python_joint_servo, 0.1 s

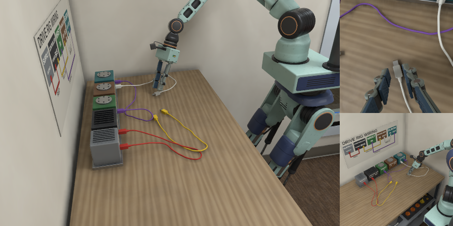R joints 62 55 46 101 -33 26 -35, 573 -183 49, 37 21 -91, 48 -88 -1, 28. Torso joints 382. Base. Camera 736 1088 649, -14 -85 -51, -98 19 -3
arm.servo_j([1.089, 0.968, 0.805, 1.764, -0.575, 0.448, -0.613])
arm.gripper.move(0.028)
torso.move(0.382)
base.move(0.000, 0.000, 0.000)

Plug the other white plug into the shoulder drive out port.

arm.servo_j([1.074, 0.997, 0.779, 1.760, -0.592, 0.417, -0.619])
